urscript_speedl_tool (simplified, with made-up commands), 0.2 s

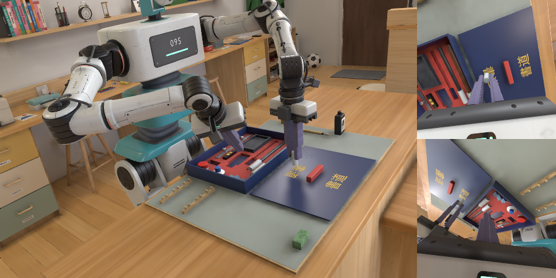R 27 421 872, 31 79 53, -95 24 21, 0. L 189 491 920, 1 100 0, 62 0 -78, 16. Base. Camera 554, -6 41 91, 99 14 0

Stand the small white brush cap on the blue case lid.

right: speedl(in_tool([0.000, 0.000, 0.000, 0.00, 0.00, 0.00]), a=5)
right: rq_move(255)
left: speedl(in_tool([-0.047, -0.007, 0.007, 0.00, 0.00, 0.00]), a=5)
left: rq_move(255)
set_base([0.000, 0.000, 0.00])
